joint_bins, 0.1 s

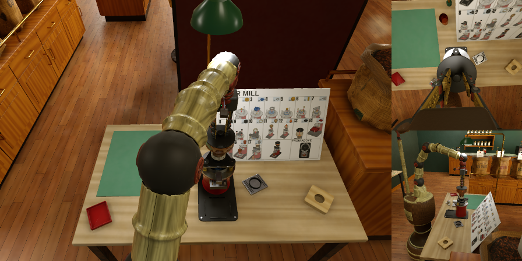R joints 76 9 18 79 0 75 -19, 167 -563 366, -1 1 -100, -84 -54 0, 32. Torso joints 144. Base. Camera -104 21 1084, 36 -56 -75, -85 -53 -1

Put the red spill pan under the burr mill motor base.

128 128 126 127 128 131 128 62 128 128 128 128
